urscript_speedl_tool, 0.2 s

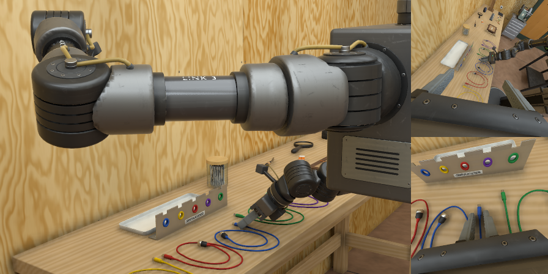R 93 554 1400, -65 68 34, 46 0 89, 19. L -160 204 1118, 45 59 67, 87 -13 -47, 110. Camera 570, -1 22 98, 100 2 0

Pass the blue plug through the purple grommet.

speedl(in_tool([0.000, 0.000, 0.000, 0.00, 0.00, 0.00]), a=5) # right
rq_move(254) # right
speedl(in_tool([0.000, 0.000, 0.000, 0.00, 0.00, 0.00]), a=5) # left
rq_move(0) # left
